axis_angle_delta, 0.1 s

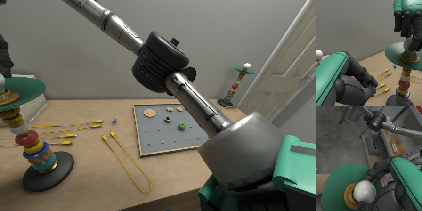R 527 44 347, 0 1 -100, -48 88 1, 37, tips 15 20 124, 24 73 125, 6 72 125, -10 40 59, -21 40 54. L 565 209 317, -23 -57 -79, -73 63 -25, 0, tips 13 -41 123, 22 -49 125, 4 -51 125, -12 -51 122, -28 -53 109. Base. Head -41 24. Camera 176 -60 466, 57 -60 -56, -64 -76 16

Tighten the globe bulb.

right position: -0.1 0.0 -0.3; rotation: 0.00 0.00 -1.00 13.5; gripper: 2.2; thumb: 0.3 3.1 -0.9; index: -0.2 -1.6 -0.3; middle: 0.0 -1.5 -0.5; ring: 0.0 0.1 -0.2; little: 0.0 0.0 -0.1
left position: 0.0 0.0 0.0; thumb: 0.1 -0.3 0.0; index: 0.0 -0.3 0.0; middle: 0.0 0.0 0.0; ring: 0.0 -0.1 0.0; little: 0.0 0.0 0.0
base: 0.0 0.0 0.0
